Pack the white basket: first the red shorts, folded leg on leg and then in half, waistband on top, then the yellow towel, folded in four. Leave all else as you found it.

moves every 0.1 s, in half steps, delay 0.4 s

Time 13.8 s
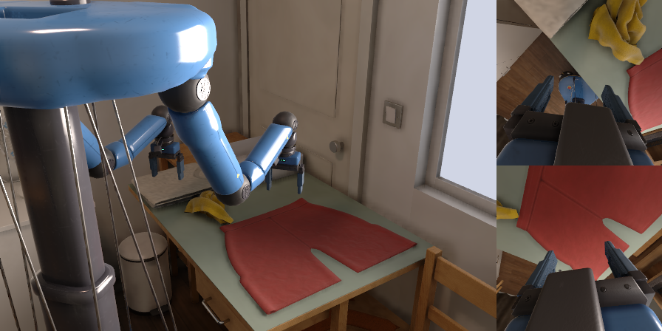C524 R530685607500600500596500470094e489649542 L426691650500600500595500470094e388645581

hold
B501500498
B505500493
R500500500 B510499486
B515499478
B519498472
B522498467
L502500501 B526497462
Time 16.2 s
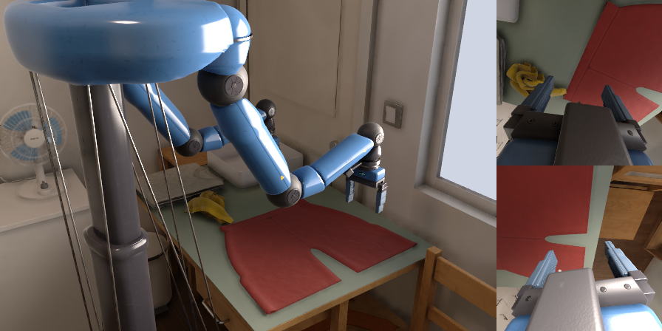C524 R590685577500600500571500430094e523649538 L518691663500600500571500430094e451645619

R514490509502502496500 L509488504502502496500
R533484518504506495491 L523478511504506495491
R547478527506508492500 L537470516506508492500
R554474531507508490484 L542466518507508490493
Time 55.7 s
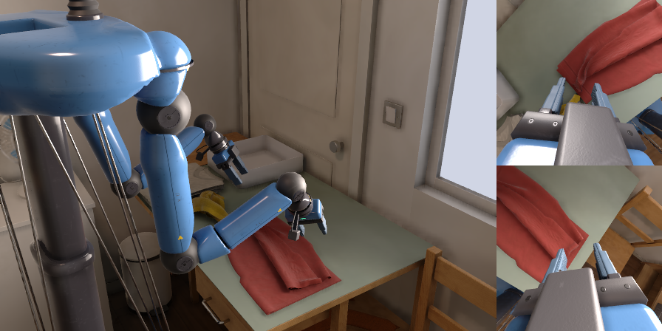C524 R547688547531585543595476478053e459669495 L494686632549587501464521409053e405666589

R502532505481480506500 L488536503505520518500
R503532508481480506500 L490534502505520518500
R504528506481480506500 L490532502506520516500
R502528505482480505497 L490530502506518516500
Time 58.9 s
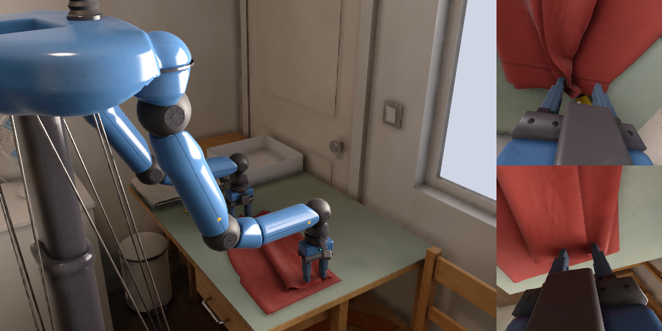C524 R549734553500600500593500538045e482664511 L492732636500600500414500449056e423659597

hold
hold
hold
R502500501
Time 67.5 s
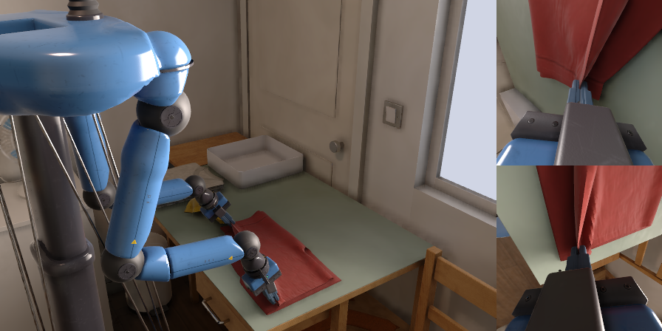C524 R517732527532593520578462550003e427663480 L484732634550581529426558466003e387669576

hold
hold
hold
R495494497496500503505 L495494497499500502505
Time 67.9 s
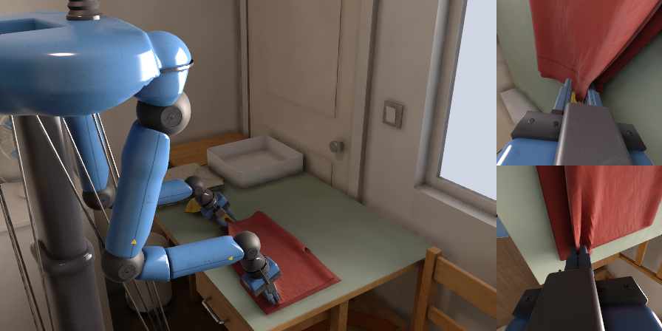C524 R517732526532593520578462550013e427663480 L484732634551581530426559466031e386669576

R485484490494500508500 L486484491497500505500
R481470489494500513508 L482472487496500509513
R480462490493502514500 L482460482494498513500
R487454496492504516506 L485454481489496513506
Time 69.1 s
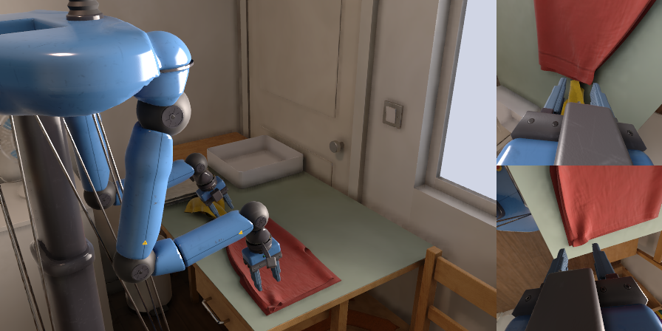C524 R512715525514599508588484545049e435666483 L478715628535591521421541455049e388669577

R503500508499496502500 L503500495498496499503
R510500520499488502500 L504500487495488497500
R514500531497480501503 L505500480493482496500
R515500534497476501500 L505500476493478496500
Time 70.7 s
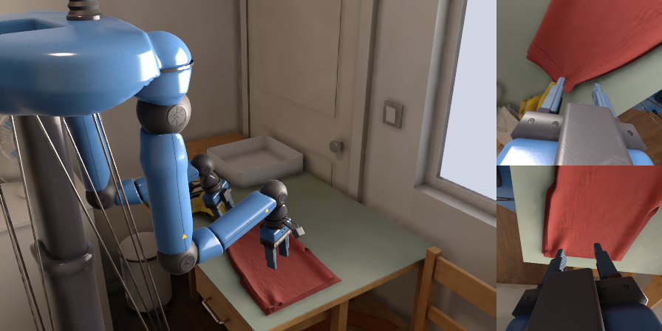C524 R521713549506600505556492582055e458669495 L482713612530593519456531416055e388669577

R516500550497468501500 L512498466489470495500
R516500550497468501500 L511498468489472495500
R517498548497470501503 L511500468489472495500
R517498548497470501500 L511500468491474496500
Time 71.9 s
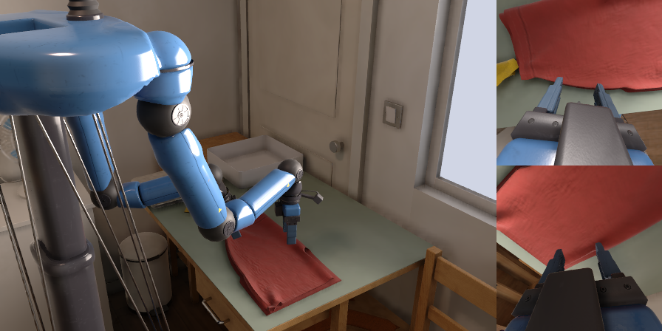C524 R533713581501600501488499599061e480662521 L489713591529594518520512403063e392669576

R508516539500478500500 L514518476495484496500
R506524538500480500500 L515524478495484497500
R505528536500482500500 L514528480495486497500
R504530529501484498500 L513530482495488497500
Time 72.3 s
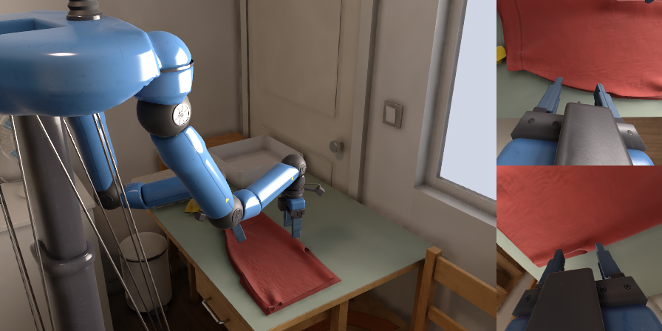C524 R535714590499600500471500596061e485658529 L492714585529594517535506407063e395669576

R503530521503488499500 L509532486496490498500
R501530516503492499500 L505530489498494499500
R501528512500496500500 L503526495
R500524504500498500500 L501522498
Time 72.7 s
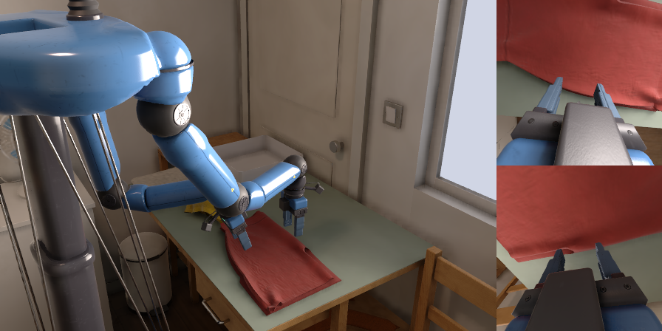C524 R537719599499600499456500590061e489653536 L495719581529594518546502411063e398668575

R500522500 L500520500
R500522500 L500518500
R500520500 L500518500
R498520499 L500516500
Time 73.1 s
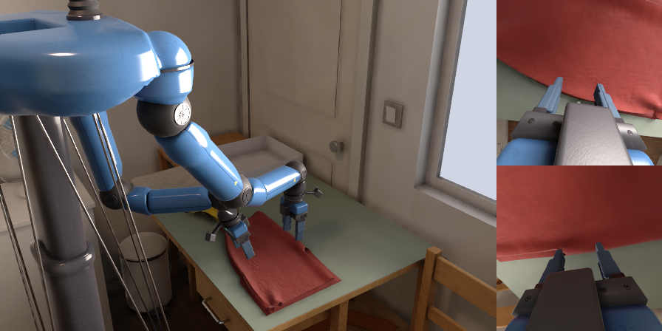C524 R537725602500600500450500587061e491649540 L496725578529594518551500414063e400668575

R500518500 L500516500
R500518500 L500514500
R500512500 L498510499500498500500
hold
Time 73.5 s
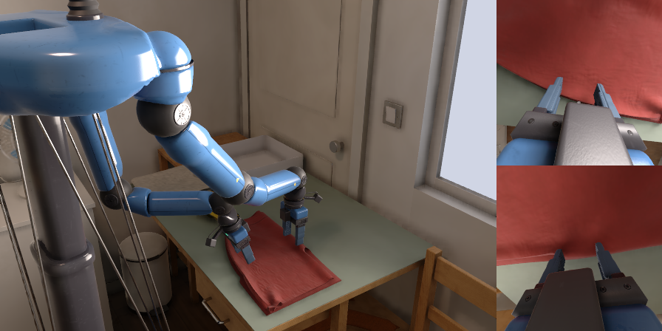C524 R537730602500600500450500586061e492648541 L496730578529594517551500414063e400668575

R500500500
hold
L500500500
L500502500
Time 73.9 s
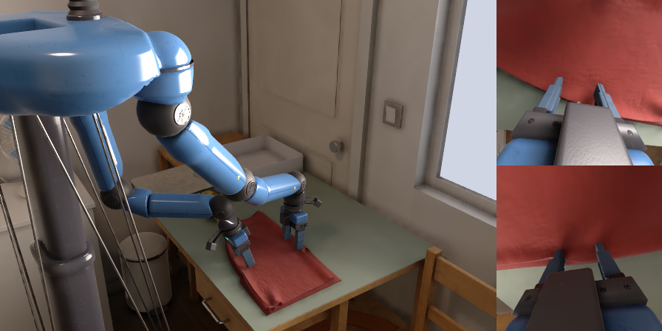C524 R537734602500600500450500586061e493646543 L496733578529594518551500414063e400668575

R498504499 L500504500
R498506499 L500506500
R500504500 L500506500
R500504500 L500506500
R500506500 L500506500
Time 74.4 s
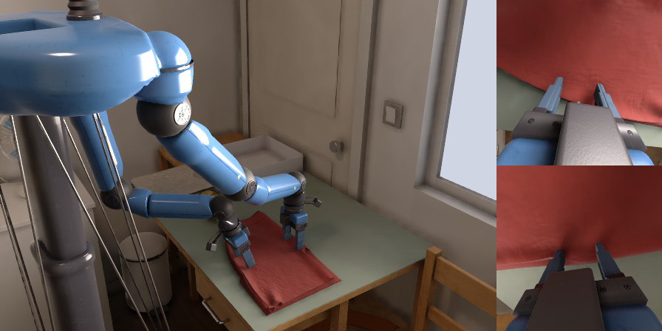C524 R537734603500600500450500586061e493646543 L496733578529594518551500414063e400668575

R500508500 L500506500
R500508500 L498506499
R500508500500500500493 L498508499500500500492
R500508500 L500508500
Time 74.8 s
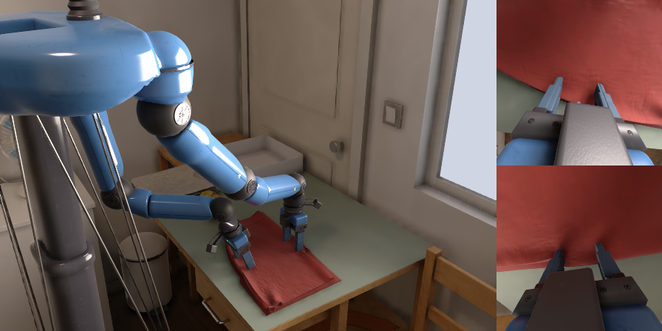C524 R537736602500600500450500586061e493646543 L497735578529594518551500414063e401668575

L500508500500500500492
hold
hold
hold
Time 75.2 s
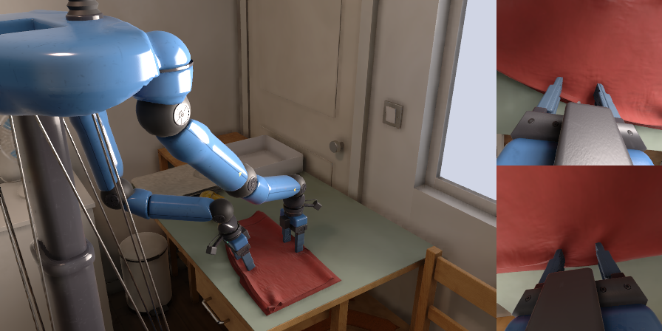C524 R537737603500600500450500586061e494644545 L497736578529594518551500414063e401668575

R500506500500500500492 L499508502499500502492
hold
R501508498
hold
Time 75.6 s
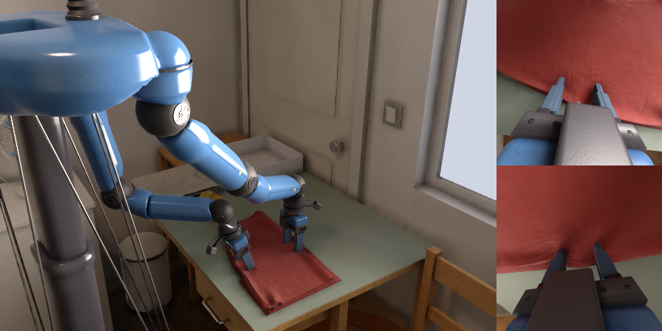C524 R537737603500600500450500586055e494644545 L497736578530594518551500414055e401668575

hold
R500506500
R500506500500500500493 L499508502500500500492
hold
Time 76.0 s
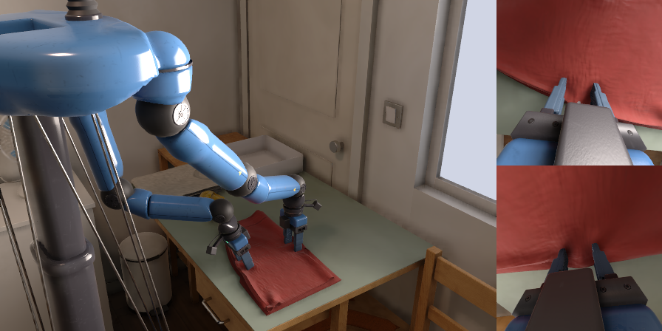C524 R537737603500600500450500586048e494644545 L497736578530594518551500414048e401668575

R501506498500500500493
hold
R501508498
hold
R498508499499500502491 L497508501499500502492
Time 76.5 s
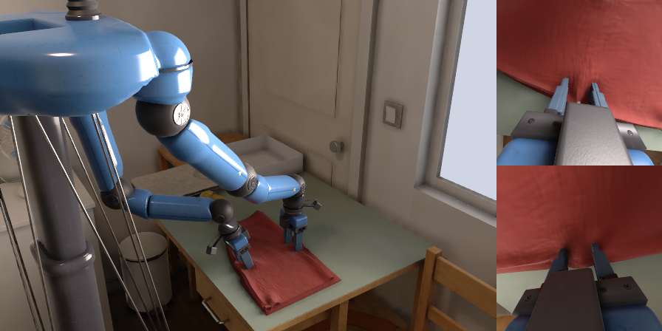C524 R537737603500600500450500586048e494644545 L497736578530594518551500414041e401668575

hold
hold
R499506497 L499510502
hold
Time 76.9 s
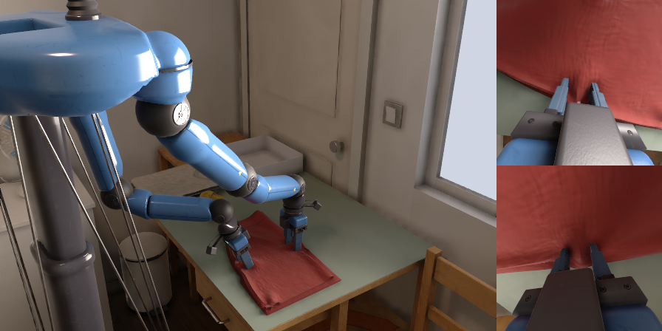C524 R537737603500600500450500586042e494644545 L497736578530594518551500414041e401668575

L497508501
R500506500500500500493 L499508502500500500492
R498508499
R499508497
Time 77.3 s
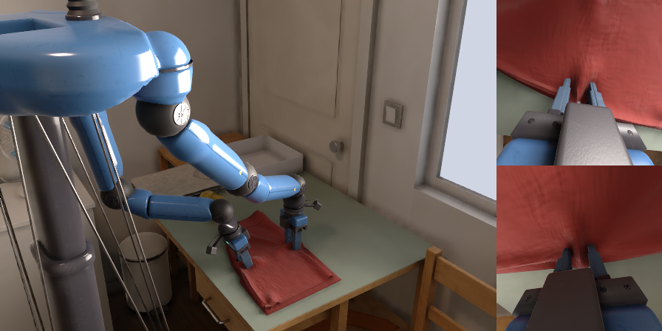C524 R537737603500600500450500586034e495644545 L497736578530594518551500414034e401668575

hold
hold
hold
R499508497499500502492 L500508500499500502493
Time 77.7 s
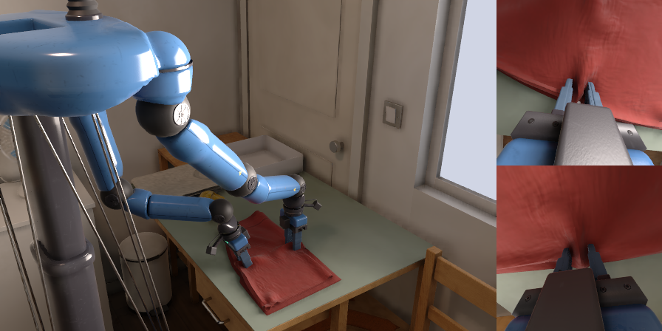C524 R537737603500600500450500586033e494644545 L497736578530594518551500414027e401668575

hold
hold
hold
hold
hold
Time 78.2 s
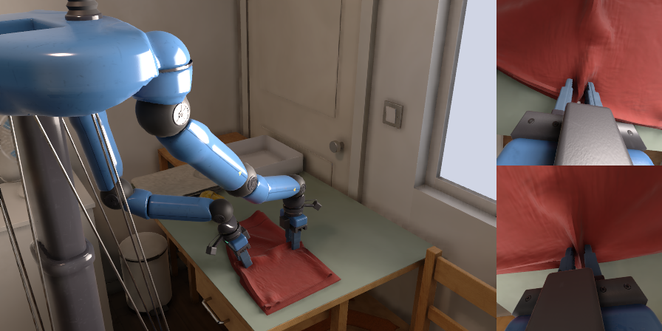C524 R537737603500600500450500586021e494644545 L497736578530594518551500414027e401668575

R500508500500500500492 L497508501500500500492
hold
hold
R499506497 L499510502
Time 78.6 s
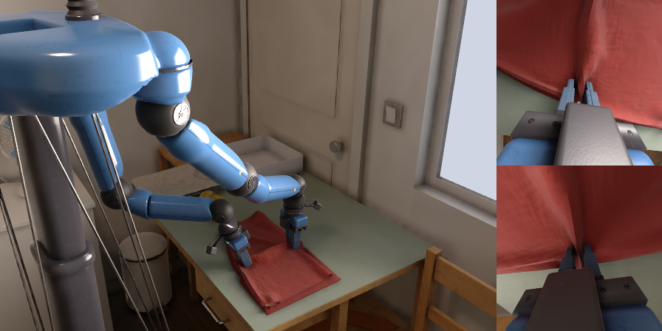C524 R537737603500600500450500586021e495644545 L497736578530594518551500414021e401668575

hold
hold
R499506497499500502494 L498508499499500502494
hold
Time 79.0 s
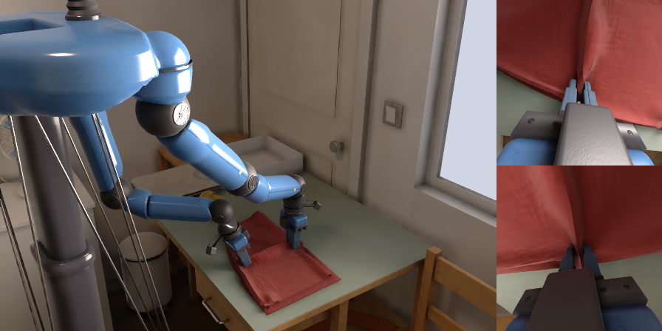C524 R537737603500600500450500586015e495643545 L497736578530594518551500414014e401668575

L499508502499500502494
R499506497500500500500
hold
R499506497500500500496
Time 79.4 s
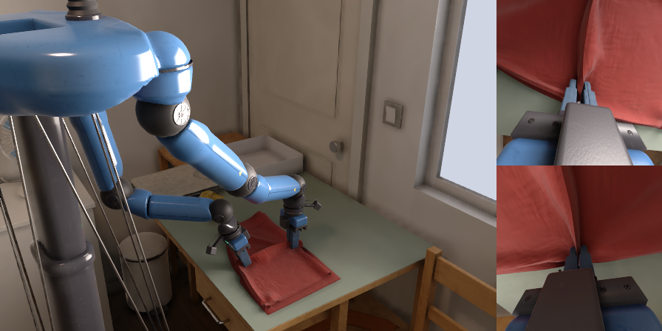C524 R537737603500600500450500586008e494644545 L497736578530594518551500414014e401668575

L499510502500500500495
L497510501500500500495
R499508497 L497508501
hold
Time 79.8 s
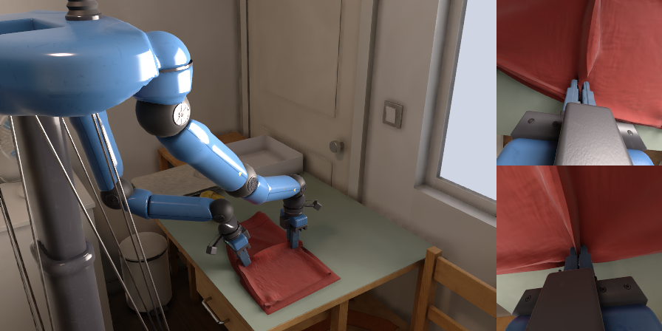C524 R537737603500600501450500586004e494644545 L497736578530594517551500414010e401668575

hold
R499506497
L497510501
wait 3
L497508501
hold
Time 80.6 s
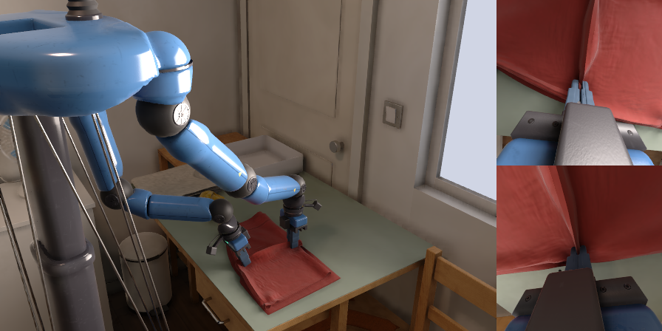C524 R537737603500600501450500586004e494644545 L497736578530594517551499414006e401668575

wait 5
R499508497499500502510 L497508501501500503508
R499506497
hold
hold
R499504497
hold
R499506497498500499508 L497508501499500502508
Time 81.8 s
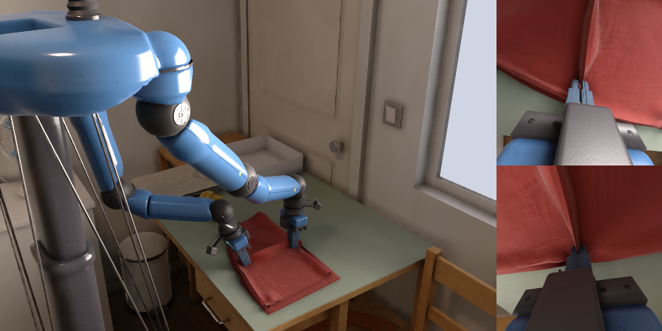C524 R537737603500600501450499586004e494644545 L497736578530594518551500414011e401668575

hold
R498506499500500500508 L497508501500500500509
hold
R499504497499500502509 L496508503499500502508
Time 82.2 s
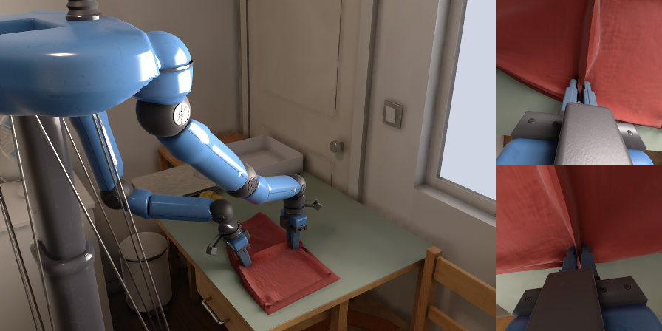C524 R537737603500600500450499586020e494644545 L497736578530594518551500414020e401668575

hold
R501506498500500500508 L499508502499500502509
hold
L496506503
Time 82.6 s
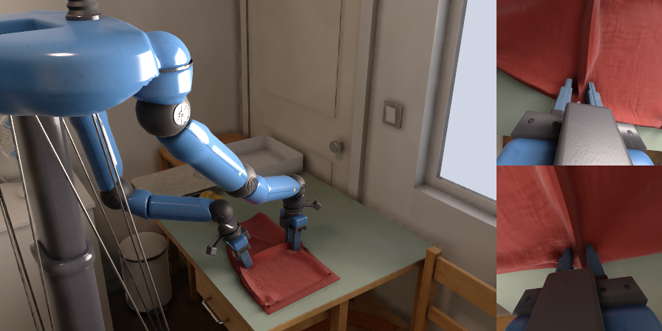C524 R537737603500600500450500586035e494644545 L497736578530594518551500414035e401668575

hold
R499504497499500502508 L499508502502500501508
R498506499
R500506500500500500509 L497508501500500500509
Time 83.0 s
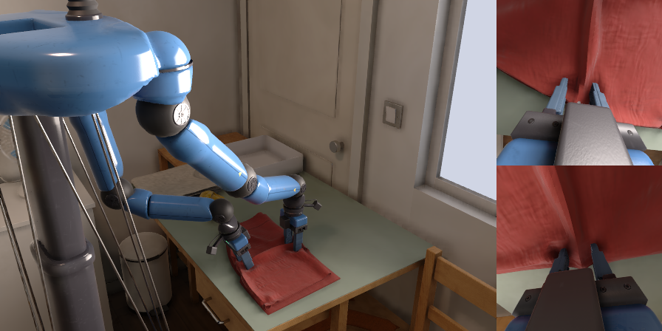C524 R537737603500600501450500586044e494644545 L497736578530594517551500414044e401668575

hold
R499506497500500500508 L497506501499500502509
hold
L499508502
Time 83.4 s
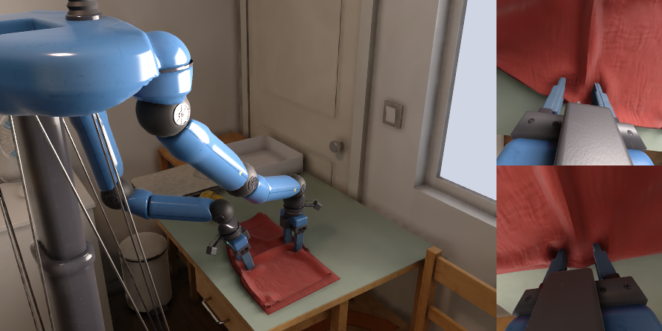C524 R537737603500600500450499586058e494644545 L497736578530594518551500414058e401668575

hold
hold
L499506502
R500504496
hold
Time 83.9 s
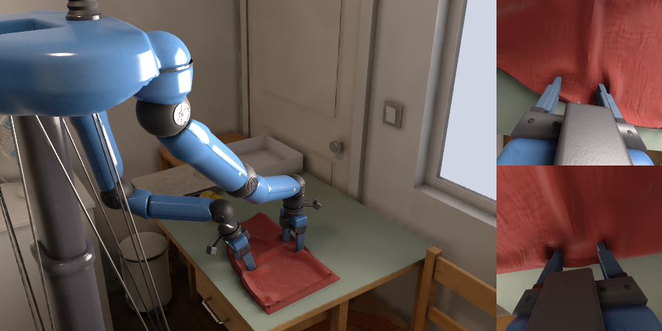C524 R537737603500600501450499586067e494644545 L497736578530594518551500414067e401668575

hold
hold
hold
R502486496497504501503 L498488504501504503500
R502468496497506501500 L496472507501506503503
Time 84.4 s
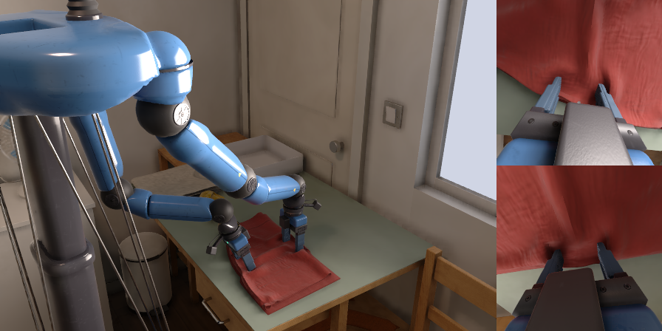C524 R537737603500600501450499586067e494645544 L497736578530594518551500414067e401668575

R501460498500508500500 L496462509501508503500
R499460497500510500500 L493462510502510505500
R498462499498510499500 L493466510502510505500
R500468500497510501500 L494470513503512504500
R500474500499512502500 L492476516502514505500
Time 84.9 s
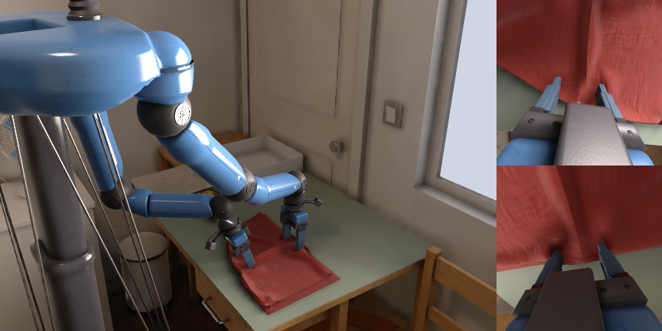C524 R538733602500600500452500588070e493646543 L496732579529594517549501413068e400668575

R499480497500514500500 L489480517502514505500
R495484496500516500500 L486482520504516506500
R492484494500518500500 L481486524503520508500
R486484491501522498500 L479486530503522508500
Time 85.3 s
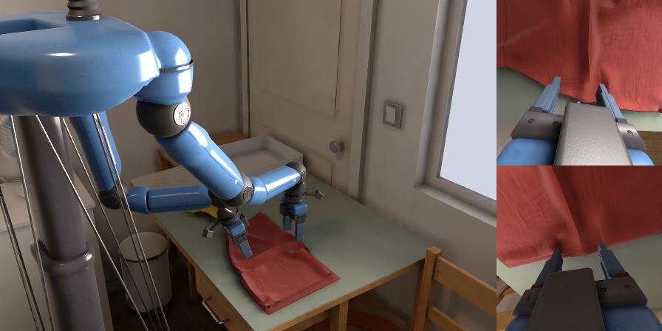C524 R537725602500600499460501591070e491649540 L495725582527595516540504409070e399668576

R484486492501524498500 L475484532505524509500
R480488490500524500500 L472486535504528511500
R479486488503526499500 L470488539504530511500
R476488486503528499500 L468488542504530511500
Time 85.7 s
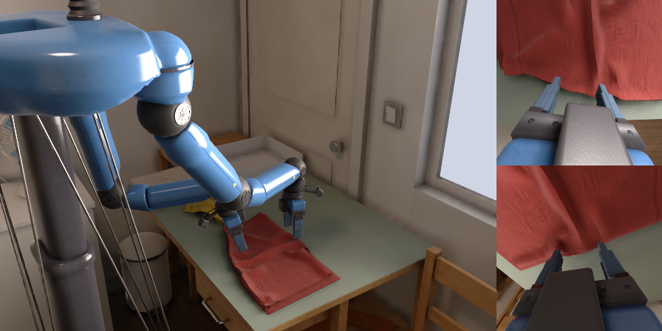C524 R536721601500600499472500596070e489651538 L491721587524596514527507404070e398668576

R476488486503528499500 L468488542504532511500
R473490487501528498500 L470488543504532511500
R470492488501530498500 L472490544504534511500
R470492488503530499500 L472492544504534511500
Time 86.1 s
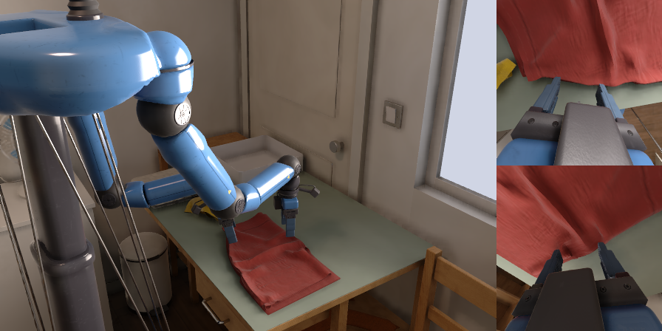C524 R532718599501600501492499600070e485655534 L485718595519597512505511401070e395669577

R472492489503530499500 L474492543504534511500
R471494490501530498500 L478492540503534508500
R470494492501530498500 L481494540501534507500
R471494495503530499500 L486496538501534507500
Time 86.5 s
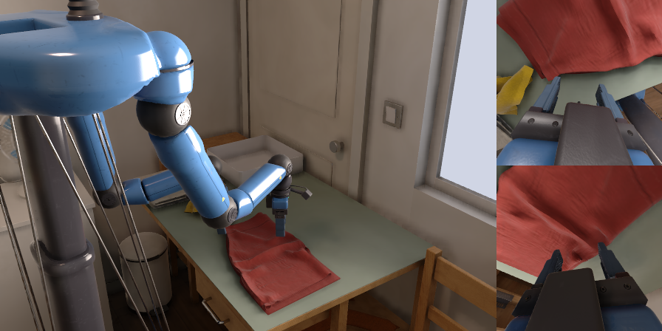C524 R526716596503600502514497599070e480659529 L479716605515598510479513403070e394669578

R471498495502530501500 L492496534501534507500
R472498498502528501500 L497498530500532504500
R473500500503526499500 L502500528498530504500
R473500505503524499500 L506500525498530504500
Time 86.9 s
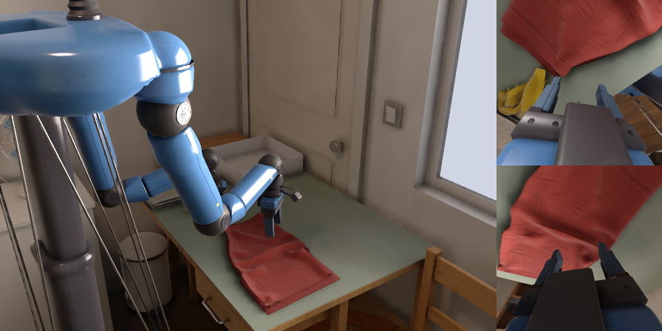C524 R519714594505600503537496593070e476662525 L474714614511599508454512412070e394669579

R473500505503524499500 L506500523498530504500
R471498504504526502500 L507498521496530503500
R471500506504526502500 L507498521496530503500
R470500507505524503500 L507500521499530502500
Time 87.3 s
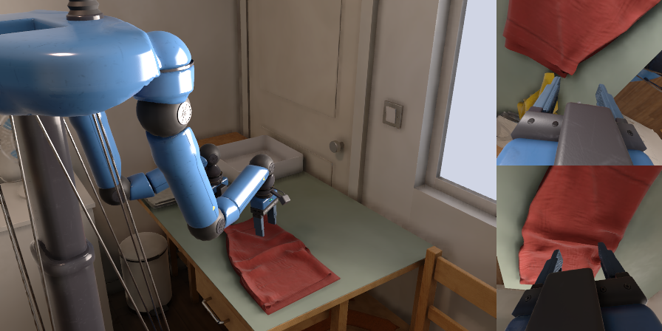C524 R513714594506600504555494583070e472663522 L474714621509600504433509426070e397668582

R468500507506524501500 L507500521499530502500
R466500506506526501500 L507500521499530502500
R465500507505526503500 L507500521496530503500
R464500509507524504500 L508500520496530503500
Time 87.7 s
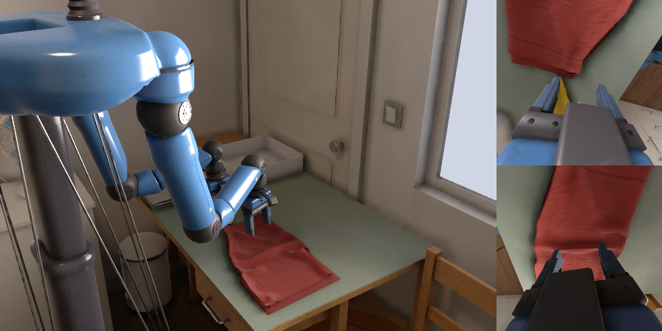C524 R507714595506600505571492570070e469664521 L475714625507600500418506444070e402667585

R464502509507524504500 L508500520499530502500
R464500509507524504500 L510500520499530502500
R462500510509524504500 L510500520497530501500
R462502510509524504500 L511500519497532501500
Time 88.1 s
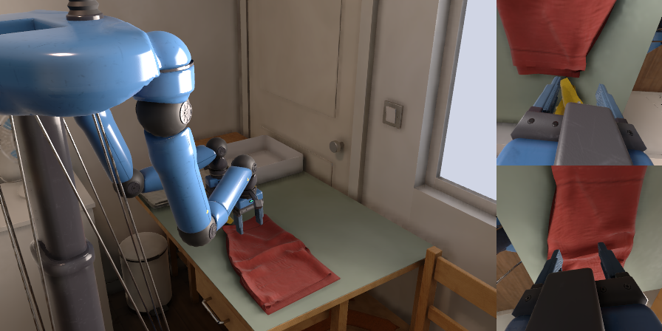C524 R499714597506599509583490555070e467665519 L477714630505600497407503464070e406666589

R461502512510524503500 L512500517499532502500
R460500514510524503500 L512500517499530502500
R458500513509524504500 L512500517497530501500
R458502513509524504500 L514502516497530501500
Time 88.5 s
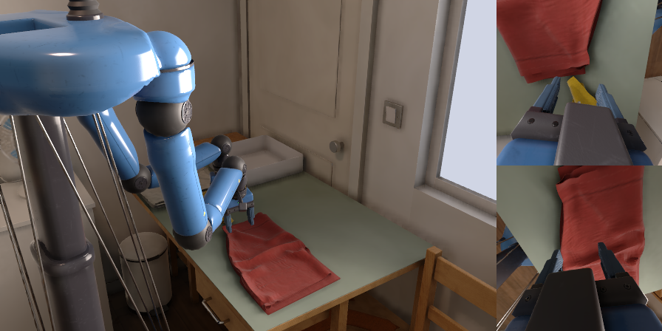C524 R491714599505599514592490538070e464666516 L479715635503600494401502487070e411664593

R458502513509524504500 L516502517497530501500
R458502513509524504500 L515502514496530503500
R460502514509522504500 L516500512497528501500
R474502507505514503500 L510500507498518499500
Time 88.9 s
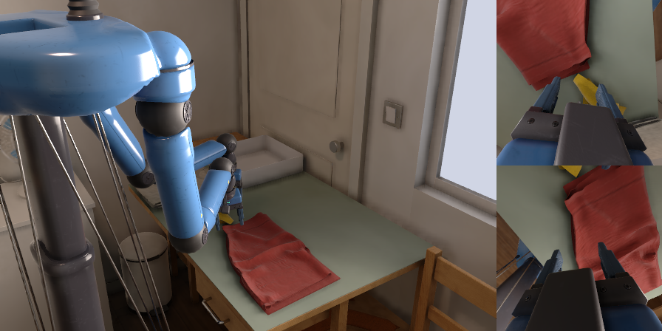C524 R482715602506598520598490519070e461667514 L482715638500600492401501511070e416662597

L503500504500506500500
hold
hold
hold
